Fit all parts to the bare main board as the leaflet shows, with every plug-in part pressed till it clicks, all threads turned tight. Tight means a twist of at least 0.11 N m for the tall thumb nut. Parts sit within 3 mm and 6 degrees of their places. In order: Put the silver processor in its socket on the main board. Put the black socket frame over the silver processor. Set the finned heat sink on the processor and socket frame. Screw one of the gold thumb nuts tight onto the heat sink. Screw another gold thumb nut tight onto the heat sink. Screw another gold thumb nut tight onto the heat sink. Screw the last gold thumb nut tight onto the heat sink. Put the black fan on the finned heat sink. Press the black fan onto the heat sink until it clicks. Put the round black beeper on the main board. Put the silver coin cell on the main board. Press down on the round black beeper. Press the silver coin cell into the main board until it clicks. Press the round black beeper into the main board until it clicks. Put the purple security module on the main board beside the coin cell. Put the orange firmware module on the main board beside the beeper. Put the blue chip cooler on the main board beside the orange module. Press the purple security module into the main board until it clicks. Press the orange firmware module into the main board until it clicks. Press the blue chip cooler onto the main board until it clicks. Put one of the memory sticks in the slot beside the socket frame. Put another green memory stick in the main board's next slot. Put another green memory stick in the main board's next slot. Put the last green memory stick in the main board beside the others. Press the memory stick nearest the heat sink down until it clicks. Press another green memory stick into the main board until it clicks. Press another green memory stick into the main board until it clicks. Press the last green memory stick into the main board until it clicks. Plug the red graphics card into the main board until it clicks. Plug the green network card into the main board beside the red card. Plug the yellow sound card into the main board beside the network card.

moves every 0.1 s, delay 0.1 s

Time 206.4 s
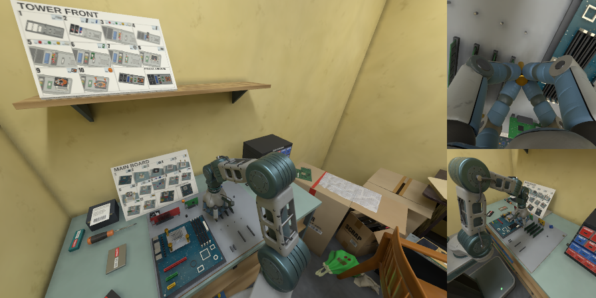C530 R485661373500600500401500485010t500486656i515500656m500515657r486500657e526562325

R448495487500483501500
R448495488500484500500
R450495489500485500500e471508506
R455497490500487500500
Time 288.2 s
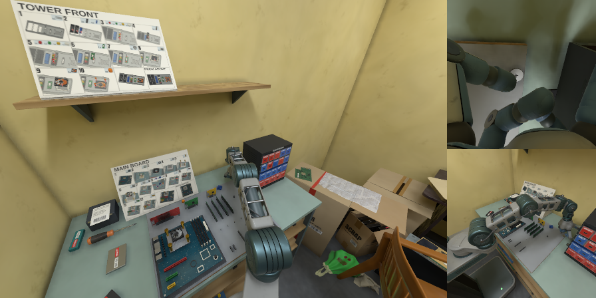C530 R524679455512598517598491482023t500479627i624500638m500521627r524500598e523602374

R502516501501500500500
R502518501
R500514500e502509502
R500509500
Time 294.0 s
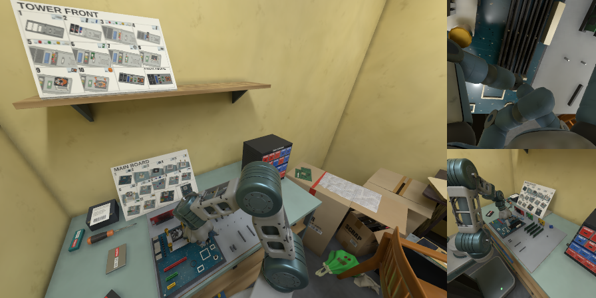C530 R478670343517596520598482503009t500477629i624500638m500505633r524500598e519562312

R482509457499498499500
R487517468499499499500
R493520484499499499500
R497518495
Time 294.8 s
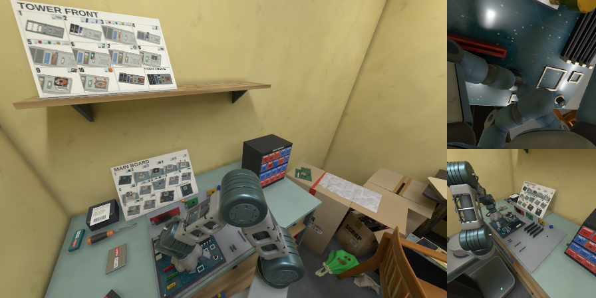C530 R472678329518596520598481506009t500477629i624500638m500505633r524500598e510565309

R501502499500501498500
R501505499501501496500
R500506499e491506498
R500505500500500498500e496505498
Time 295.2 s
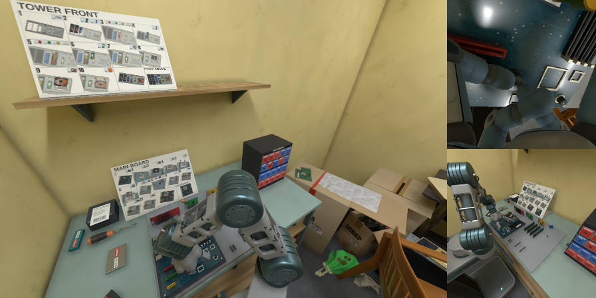C530 R472680328521595521597477505009t500477629i624500638m500505633r524500598e508567309

hold
hold
hold
Rt500500501m500503502
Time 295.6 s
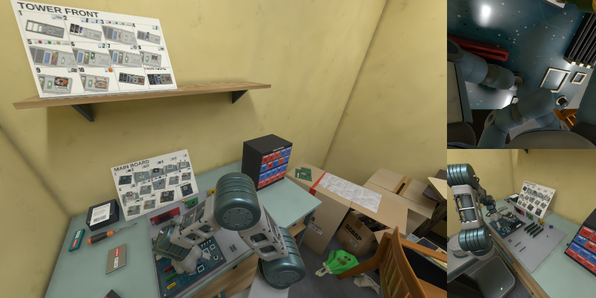C530 R472681328522595520597476505009t500477629i624500638m500505633r524500598e507567309

Rt500501500m500502500
Rt500500499m500503502
Rt500500499m500503503
hold
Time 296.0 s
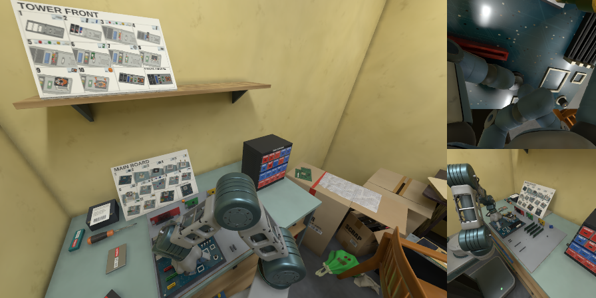C530 R472681328522595520597476505012t500477629i624500638m500507635r524500598e507567309

Rm500503502
Rm500503502
Rm500503502
Rm500503502
Rm500503502
Rm500503502
Rm500503502
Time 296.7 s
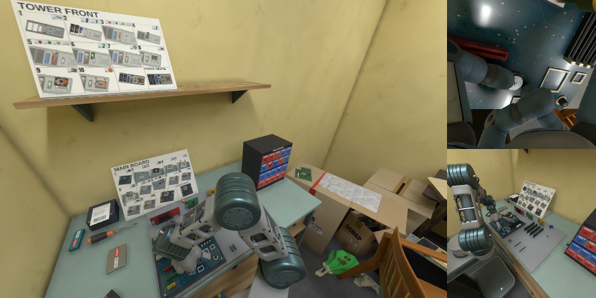C530 R472681328522595520597476505017t500476629i624500638m500512638r524500598e507567309

R500499500m500503502
R500495500m500503502
R501488500m500503502
R502479500499500501500m500503502
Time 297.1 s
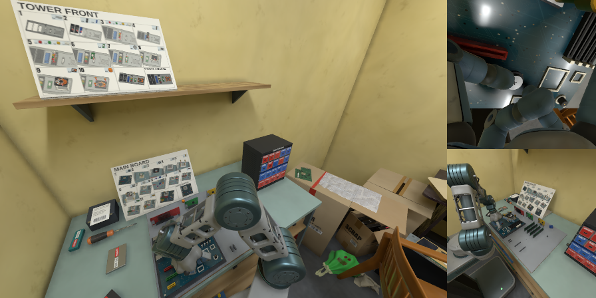C530 R472679328522595520597476505019t500477629i624500638m500515640r524500598e509566309

R504473501497500503500t500500501m500503502
R513474504492500508500m500503502
R522478507487499513500m500503502
R525485507487499514500m500503502
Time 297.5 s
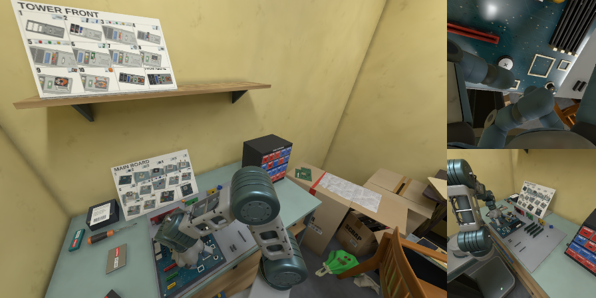C530 R476669329514598513599485507023t500477630i624500638m500518642r524500598e526561309

R520492505489499512500m500503502
R510497503493499506500m500503502
Rm500503502
Rm500503502
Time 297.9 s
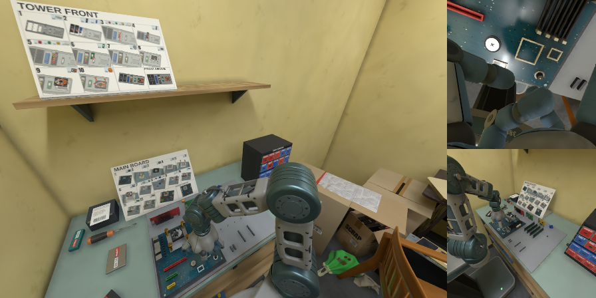C530 R482666331500600500600500509026t500477630i624500638m500521645r524500598e536559308

R500500500500500500500m500504502
Rm500522507
Rm500522507
Rm500523506
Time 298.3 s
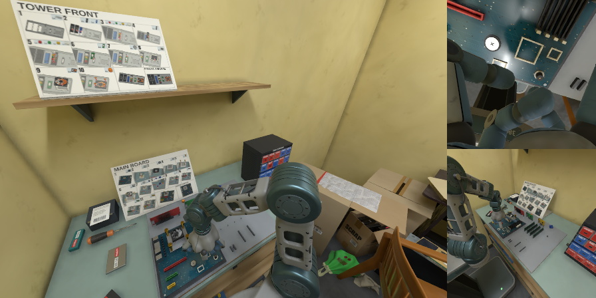C530 R482666331500600500600500509036t500477630i624500638m500532649r524500598e536559307

Rm500524503
Rm500524502
Rm500524500
Rm500525498
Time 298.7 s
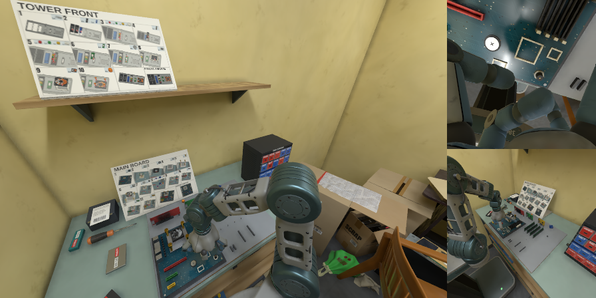C530 R482666331500600500600500509064t500477630i624500638m500560654r524500598e536559308

Ri499500501m500516499r500500501
Rt500508507i487500511m500506502r500500514
Rt500523515i457500526m500482512r491500542
Rt500538515i426500530m500457514r467500561
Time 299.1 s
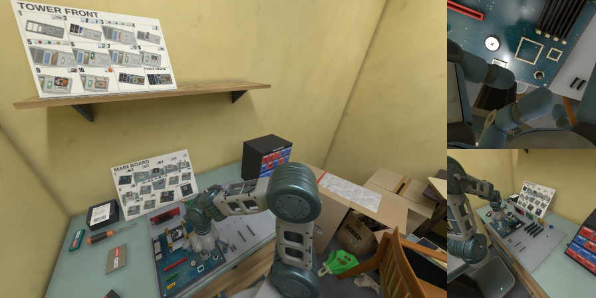C530 R482666331500600500600500509081t500478631i622500640m500578653r524500600e536559308

Rt500545504i417500521m500451511r452500556
Rt500535495i440500509r460500533
Rr467500521
Rt500533481i485500498m500495500r478500513
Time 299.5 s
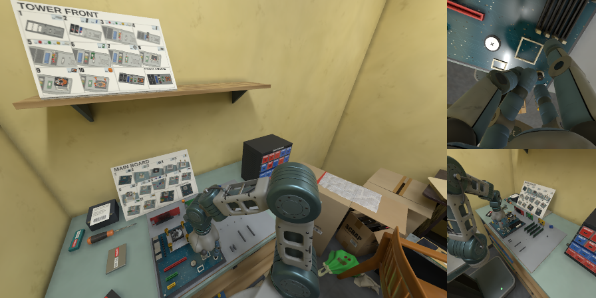C530 R482666331500600500600500509021t500495662i543500670m500535668r514500650e536559308

Rt500527484i488500496m500497498r471500513
Rt500518489i488500486m500494487r471500504
Rt500510492i489500471m500491471r472500487
Rt500507493i495500461m500492461r468500481
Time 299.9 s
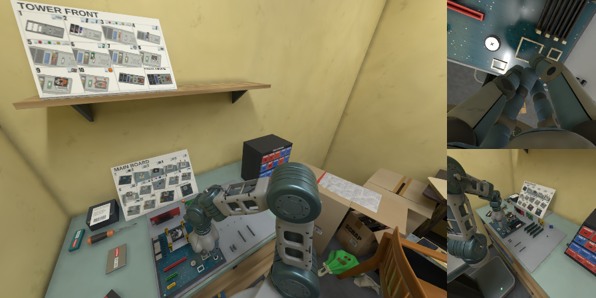C530 R482666331500600500600500509009t500495662i523500663m500523662r513500646e536559308

Rt500499497i500500467m500500468r471500486
Rt500502497i499500480m500503481r480500494
Rt500500498i503500495m500502492r492500497
Rt500503499i502500496m500501496r496500498
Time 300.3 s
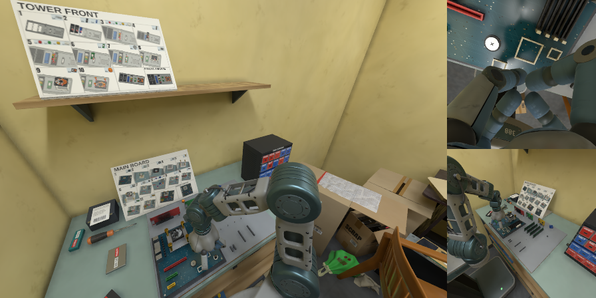C530 R482666331500600500600500509004t500497657i519500627m500520627r484500629e536559308

R501500500t500501500m500501498r496500498
R507501501500502500500t500501501m500501499r497500497
R515502503500505500500t500501500
R521502505500506500500t500501500
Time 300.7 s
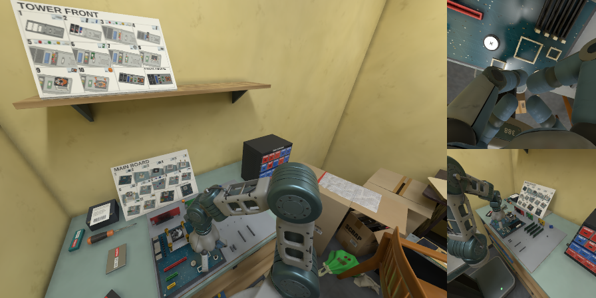C530 R484666331500600500600500507003t500499657i521500624m500521625r480500626e539559307

R523503506500506500500t500501501r499500499
R516506504500504500500
R508509501500502500500
R502507500
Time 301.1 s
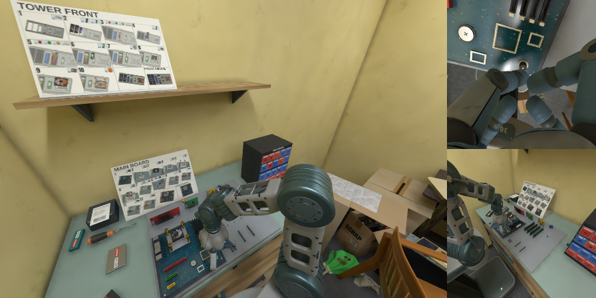C530 R492668333500600500600500500002t500500658i521500624m500521625r479500625e541559305

hold
hold
R499504500
R499507501
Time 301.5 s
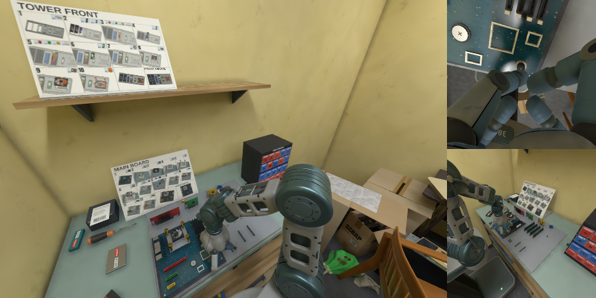C530 R492669333500600500600500500002t500500658i521500624m500521625r479500624e541559305

R499507501
R500506500
R500505499
R499504500
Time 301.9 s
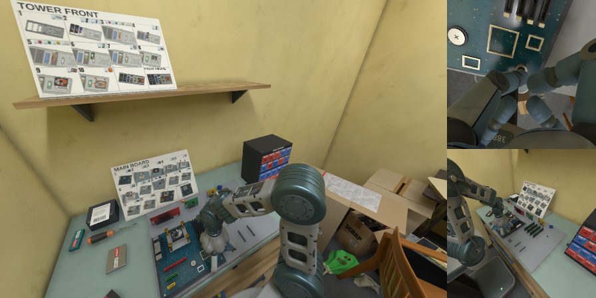C530 R492672333500600500600500500001t500501657i521500624m500521625r479500624e539559307

R499506500
R500508500t500498501
R501511500t500496502
R502513500t500494503
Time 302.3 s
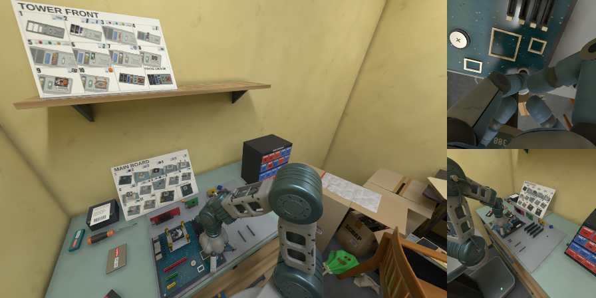C530 R491673333499600500600501500000t500506654i521500624m500521625r479500624e538560308

R503514500
R504516500
Rt500489507
Rt500486509
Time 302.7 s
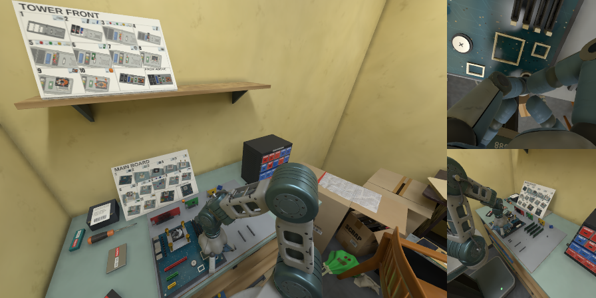C530 R490674334499600500600501500000t500511650i521500624m500521625r479500624e537560309

R507509500t500485510
R507504500t500483511
R506501500t500483510
R504499500t500482509
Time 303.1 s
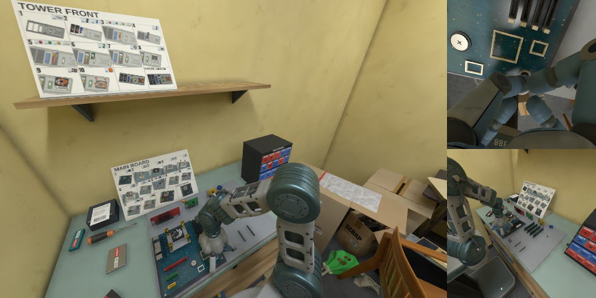C530 R491673333500600500600500500000t500505655i521500624m500521625r479500624e538560308

R503497500t500481509
R499495499t500483508
R487496496
R474498493t500505498
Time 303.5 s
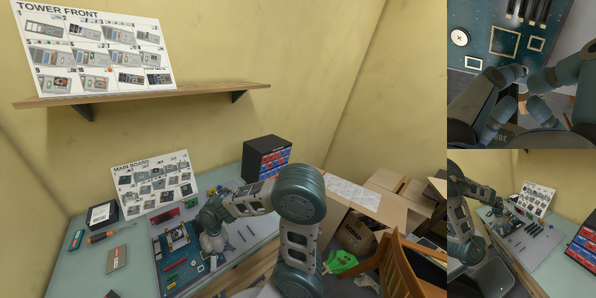C530 R489671332500600500600500500015t500487664i521500624m500521625r479500624e538559307

R462499491t500512495
R455500489t500512494
R461501490t500507496
R472502492
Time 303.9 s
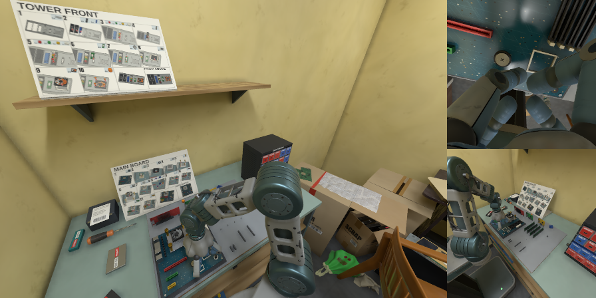C530 R475671329500600500600500500004t500498659i521500624m500521625r479500624e530561310

R487502496
R496501499
hold
hold
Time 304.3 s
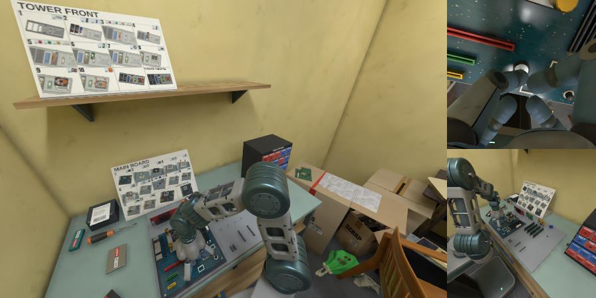C530 R469672327500600500600500500002t500500657i521500624m500521625r479500624e524562312

R500503500
R500506500
R500507500e497504498
R500506501
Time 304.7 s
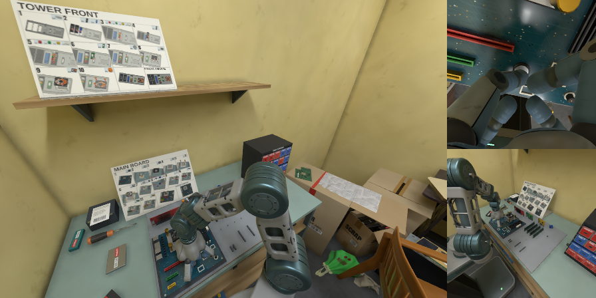C530 R469673327500600500600500500002t500500657i521500624m500521625r479500624e523562312

R501504500
R500504500
R499505500
R499508500
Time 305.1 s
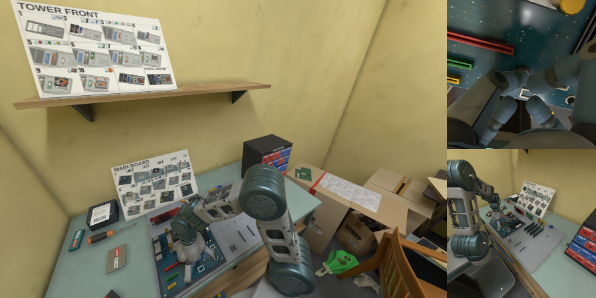C530 R469675328500600500600500500000t500502656i521500624m500521625r479500624e522563312

R500510500t500499501
R502512500t500498502
R503514500
R505516500t500494504
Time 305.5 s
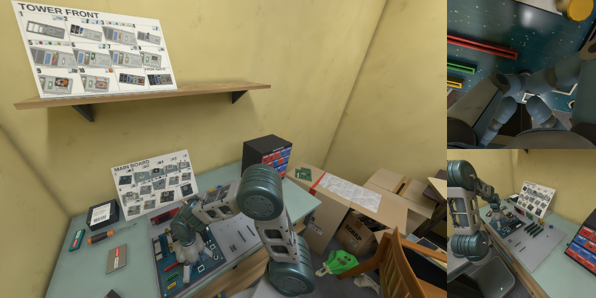C530 R467676328498600500600502500000t500508653i521500624m500521625r479500624e521564313

R506516500
R508514500
R509510500t500489507
R509505500t500487508
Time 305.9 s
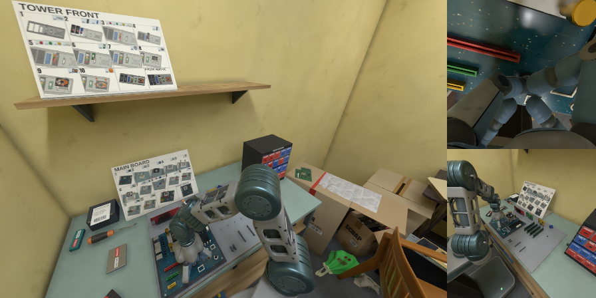C530 R467676328499600500600501500000t500509652i521500624m500521625r479500624e520564313

R508501500t500486508
R505498500t500485508
R503496500t500486507
R501493500t500488506
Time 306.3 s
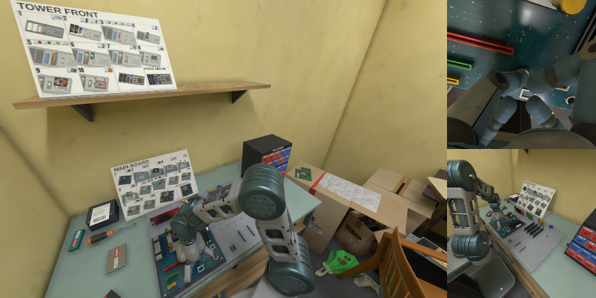C530 R469674327500600500600500500005t500497659i521500624m500521625r479500624e522563312

R503487501
R508482502t500504499
R522485506t500509496
R535493509t500510495
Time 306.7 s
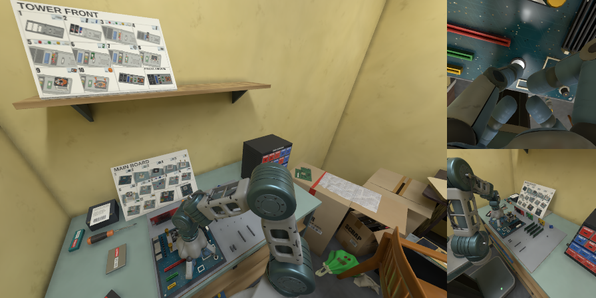C530 R472669328500600500600500500010t500492662i521500624m500521625r479500624e526562311

R542499510
R541502510
R531503508
R520504505
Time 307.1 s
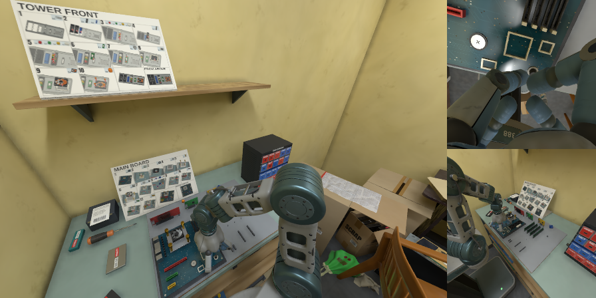C530 R490669333499600500600501500002t500500658i521500624m500521625r479500624e540559306

R510503502
hold
hold
hold
R499504500
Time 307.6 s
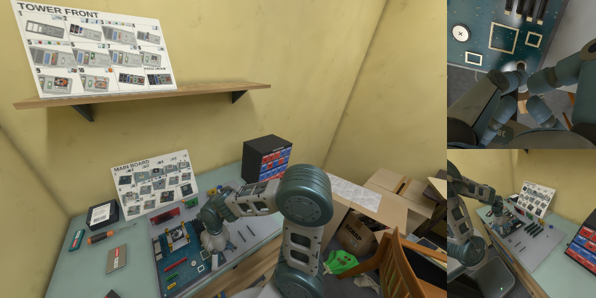C530 R492669333500600500600500500002t500500658i521500624m500521625r479500624e541559305

R499507500
R499508501
R500506500
R500505500
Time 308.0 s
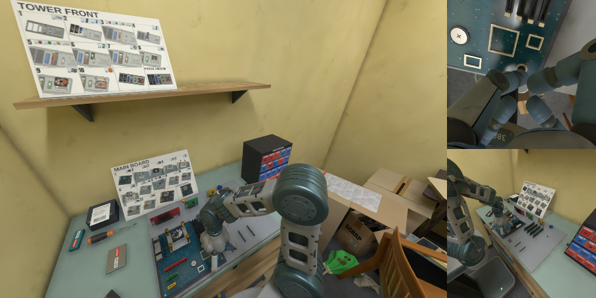C530 R492672333500600500600500500002t500500658i521500624m500521625r479500624e539559307

R500504500
R500506500
R500508500
R501511500t500497502
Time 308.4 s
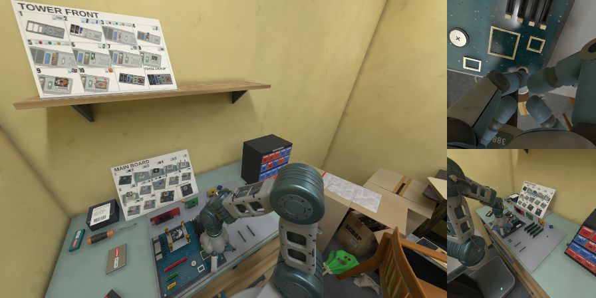C530 R491673333499600500600501500000t500503656i521500624m500521625r479500624e538560308

R502514500t500495503
R503515500t500493504
R505517499t500492505
Rt500488507
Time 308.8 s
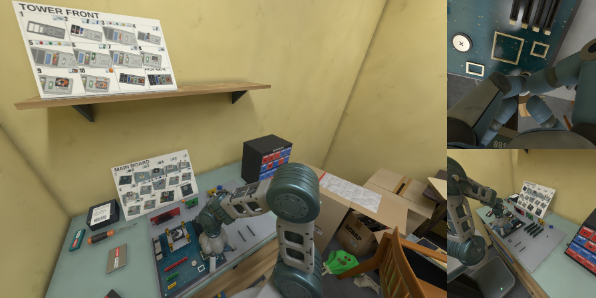C530 R490674334499600500600501500000t500509652i521500624m500521625r479500624e537560309

Rt500486509
R508510500t500485510
R508505500t500483511
R507502499t500483510
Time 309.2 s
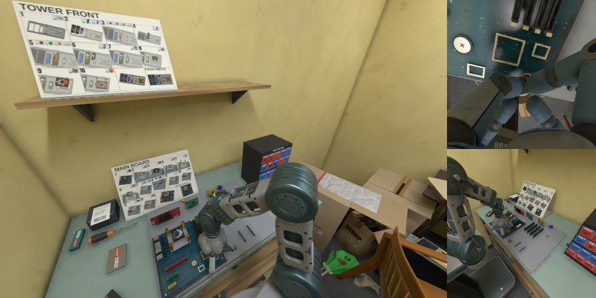C530 R490674334500600500600500500000t500508653i521500624m500521625r479500624e537560308

R505499499t500485508
R503497499t500486507
R501495499500500500500t500486506
R499492500t500489504
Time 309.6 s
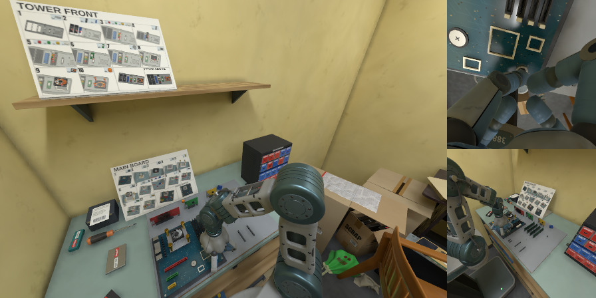C530 R492672333500600500600500500007t500495661i521500624m500521625r479500624e539559307

R499489502t500503498
R496489507t500510495
R491490513
R489494515t500506497
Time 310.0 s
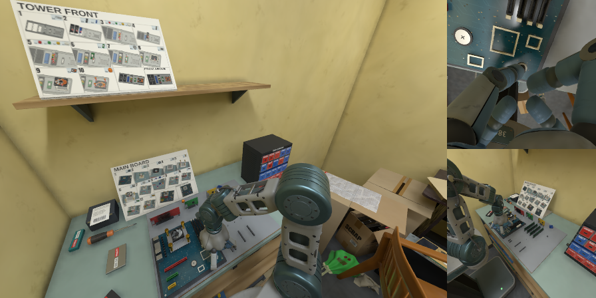C530 R491668335500600500600500500006t500496660i521500624m500521625r479500624e540559307

R491497513
R495499507
hold
hold
